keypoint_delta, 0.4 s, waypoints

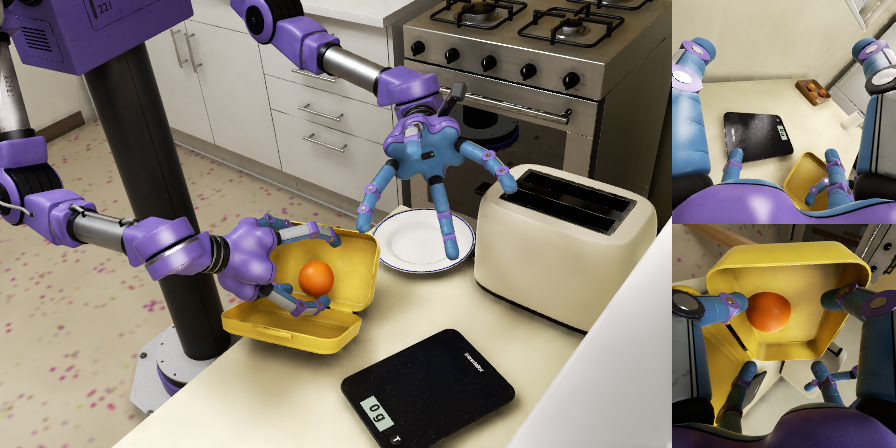R -134 750 887, 67 59 45, 68 -73 -5, 123, tips 0 -70 179, 72 -1 179, 0 72 179, -72 0 179. L 81 582 806, -1 15 -99, -25 -96 -15, 195, tips 0 110 179, 110 0 179, 0 -110 179, -110 0 179. Camera 832, -7 60 80, 99 11 0

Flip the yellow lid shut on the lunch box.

R500494489484518479504511500t500491501i505503500m500500500r500500500 L500500500
